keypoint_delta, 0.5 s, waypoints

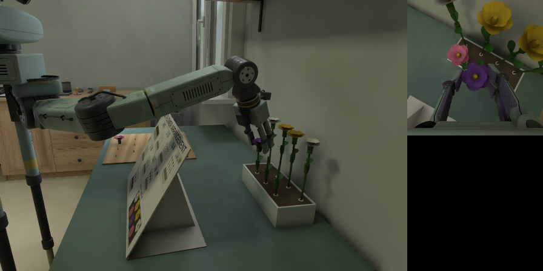R 178 266 764, 34 89 32, 65 2 -76, 48. Base. Camera 465, 1 31 95, 100 -2 0

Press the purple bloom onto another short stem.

R527513497510500491497497504 B500500500
